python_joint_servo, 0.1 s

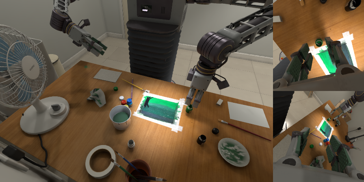R joints 78 76 -87 117 -41 52 -103, 473 -154 194, -2 86 -51, 86 27 43, 58. L joints 101 66 -110 108 91 -79 124, 527 329 91, -1 0 -100, 99 -13 -1, 46. Torso joints 259. Camera 962 266 525, -63 -30 -72, -40 92 -3
right.servo_j([1.369, 1.330, -1.521, 2.049, -0.717, 0.915, -1.789])
right.gripper.move(0.058)
left.servo_j([1.757, 1.148, -1.928, 1.893, 1.582, -1.373, 2.172])
left.gripper.move(0.046)
torso.move(0.259)

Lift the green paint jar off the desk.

right.servo_j([1.235, 1.367, -1.521, 1.995, -0.456, 0.903, -1.937])
left.servo_j([1.756, 1.149, -1.928, 1.893, 1.582, -1.373, 2.170])
